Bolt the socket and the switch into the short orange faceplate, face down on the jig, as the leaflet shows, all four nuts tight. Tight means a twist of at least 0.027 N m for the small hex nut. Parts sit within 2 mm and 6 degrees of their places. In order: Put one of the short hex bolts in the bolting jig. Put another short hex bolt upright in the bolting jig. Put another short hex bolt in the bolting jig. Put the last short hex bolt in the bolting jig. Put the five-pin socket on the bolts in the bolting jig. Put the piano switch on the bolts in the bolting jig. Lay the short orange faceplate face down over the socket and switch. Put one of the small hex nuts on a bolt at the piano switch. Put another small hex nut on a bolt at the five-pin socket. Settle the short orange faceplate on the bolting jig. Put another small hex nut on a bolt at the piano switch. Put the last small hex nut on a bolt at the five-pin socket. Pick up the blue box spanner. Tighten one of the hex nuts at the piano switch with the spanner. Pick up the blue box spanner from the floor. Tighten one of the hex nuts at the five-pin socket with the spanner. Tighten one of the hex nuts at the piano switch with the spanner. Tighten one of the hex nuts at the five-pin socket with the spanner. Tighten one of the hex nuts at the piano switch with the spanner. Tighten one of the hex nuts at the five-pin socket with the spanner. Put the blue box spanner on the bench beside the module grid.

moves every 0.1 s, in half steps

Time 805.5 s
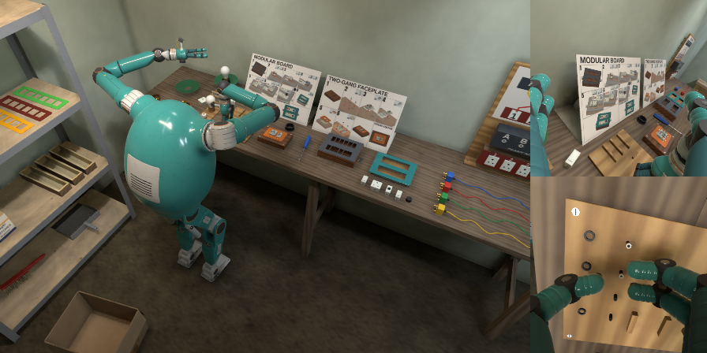C548 R448831650500600500525500597019t500479630i512515631m488515631e505775603 L420754702598508517518465408126t500575645i512426647m488426647e296761660

Rt500505500
Rt500502499i500497499m500497499
Rt500502500i500499500m500499500
Rt500502499i500498499m500498499
Rt500501500i500501500m500501500
R500502500t500504500i500498500m500498500
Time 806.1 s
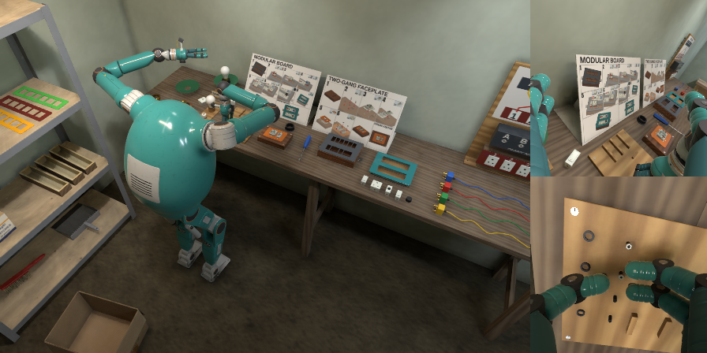C548 R448831650501600500524500597013t500484629i512514630m488514630e505776603 L420754702598508517518464408126t500575645i512426647m488426647e296761660

R504510501t500501500i500499500m500499500
R506520503500498500500
R504520501t500501500
R500516500
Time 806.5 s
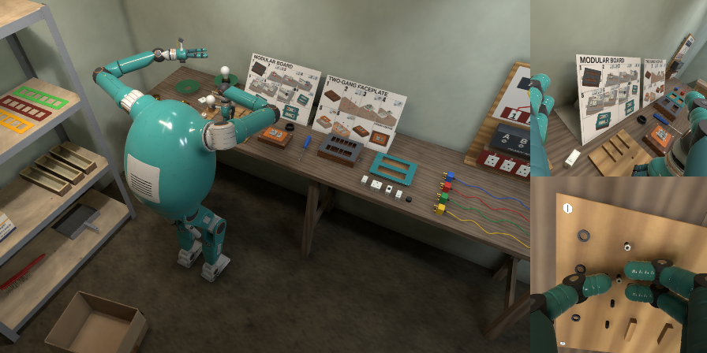C548 R449834650501600500524500597011t500485629i512513630m488513630e506777602 L420754702598508517518464408126t500575645i512426647m488426647e296761660

Rt500501500
R500504500i500499500m500499500
Rt500501500
hold
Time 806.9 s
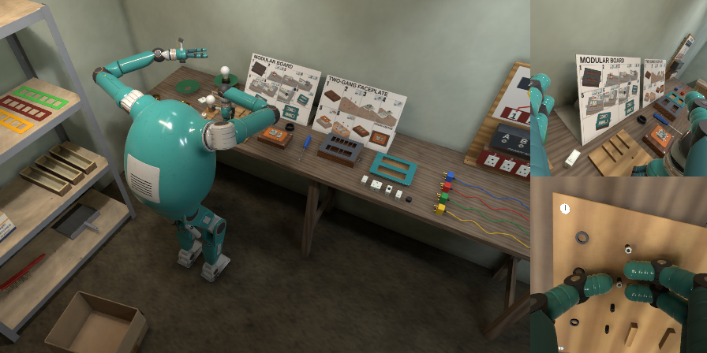C548 R449836650501600500524500597009t500487629i512512630m488512630e505778602 L420754702598508517518464408126t500575645i512426647m488426647e296761660

hold
Rt500499500i500501500m500501500
Rt500501500i500499500m500499500
R499498499
Ri500499500m500499500
hold
Ri500500501m500500501
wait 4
R501500501
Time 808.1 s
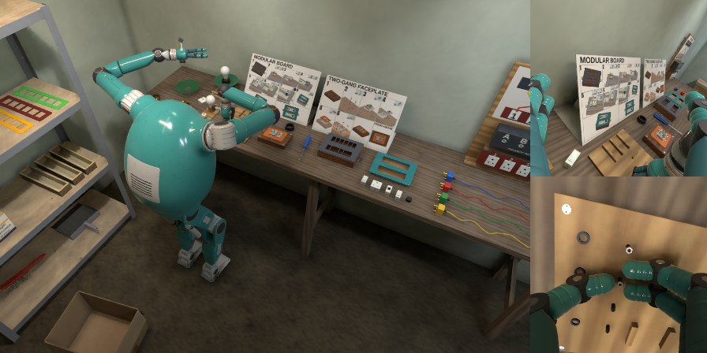C548 R448835650501600500524500597007t500488629i512511631m488512631e505778602 L420754702598508517518464408126t500575645i512426647m488426647e296761660

hold
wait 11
R503500500
R503500500499498499500
hold
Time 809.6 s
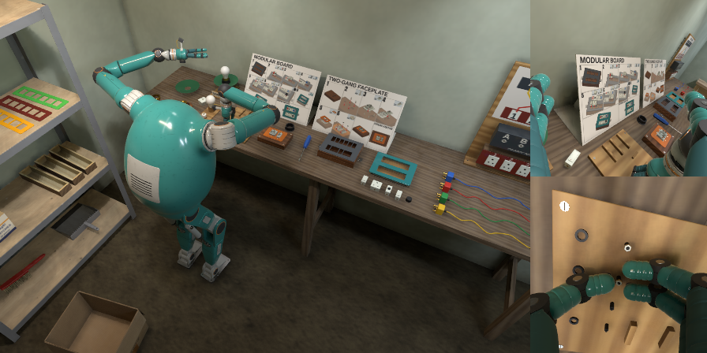C548 R449835650501600500523500597007t500488629i512511631m488512631e505778602 L420754702598508517518464408126t500575645i512426647m488426647e296761660

R500500500500500500500
hold
hold
Rt500505501i500495500m500495500
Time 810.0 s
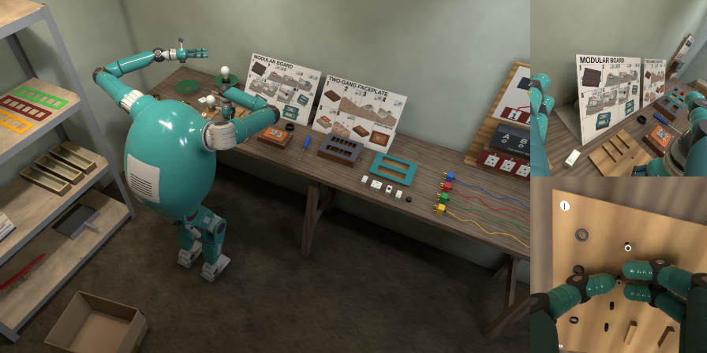C548 R449835650501600500523500597007t500488629i512511631m488511631e505778602 L420754702598508517518464408126t500575645i512426647m488426647e296761660

hold
Rt500504500i500495500m500495500
Rt500500499i500499499m500499499
Rt500501499i500499499m500498499
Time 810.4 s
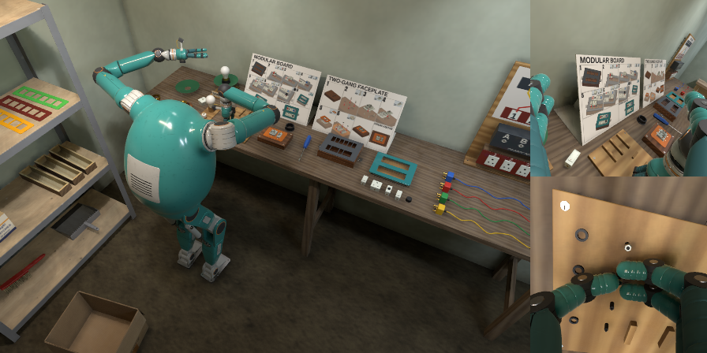C548 R449835650501600500523500597000t500491630i512507631m488508631e506778602 L420754702598508517518464408126t500575645i512426647m488426647e296761660

hold
hold
hold
R500498500m500498499
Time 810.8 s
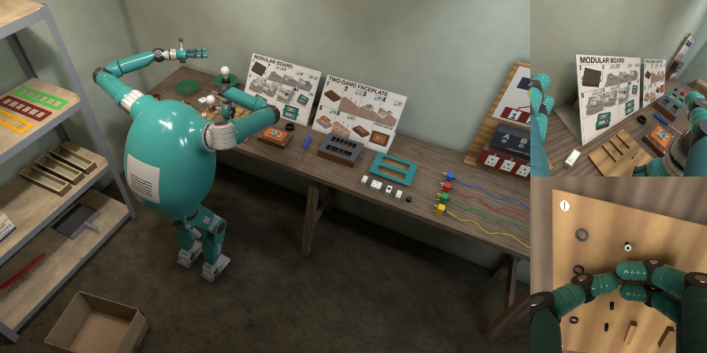C548 R449835650501600500523500597000t500491630i512506630m488508631e506778602 L420754702598508517518464408126t500575645i512426647m488426647e296761660

R500496500
R500492500
R500488500e502486504
R500482500
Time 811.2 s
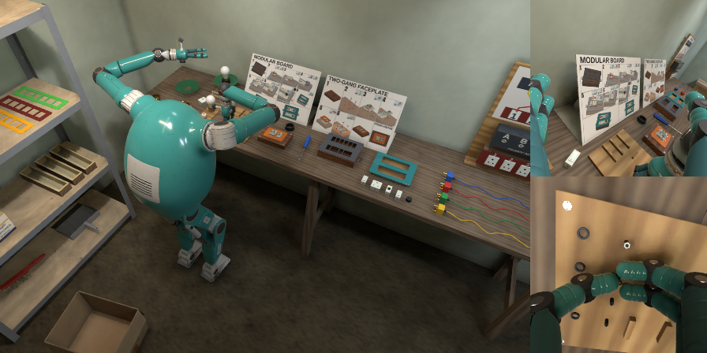C548 R449833650501600500523500597000t500491630i512506630m488508631e506776602 L420754702598508517518464408126t500575645i512426647m488426647e296761660

R499478499
R500482500
hold
hold
R500500500
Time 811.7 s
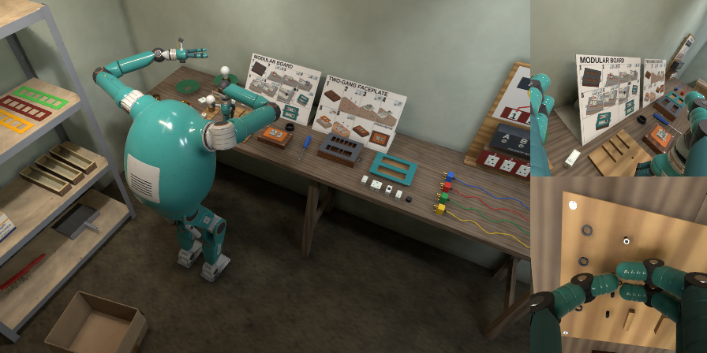C548 R449830650501600500523500597000t500491630i512506630m488508631e506774603 L420754702598508517518464408126t500575645i512426647m488426647e296761660

hold
R500492500
R500480500
R511468494500490500500
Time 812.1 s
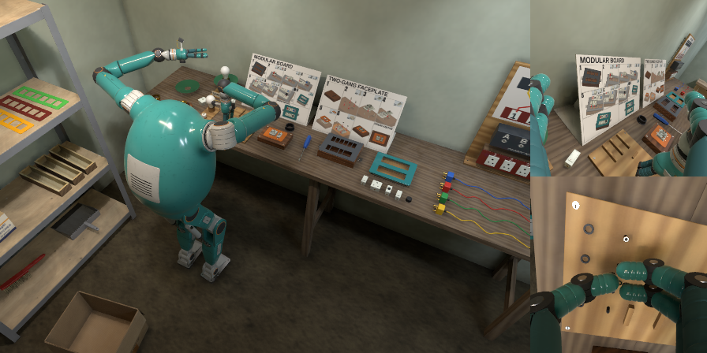C548 R449827650501600500522500598000t500491630i512506630m488508631e506773603 L420754702598508517518464408126t500575645i512426647m488426647e296761660

R532456486499470499500
R553460476500452497500
R567476470500438497500
R574492466499432499500
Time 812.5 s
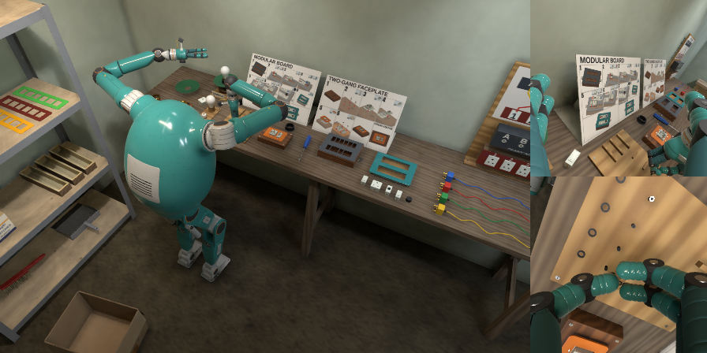C548 R462821645502600501484500599000t500491630i512506630m488508631e514768596 L420754702598508517518464408126t500575645i512426647m488426647e296762660

R577498466497430497500
R577500466497428497500
R577500466497430497500
R576500467497430497500
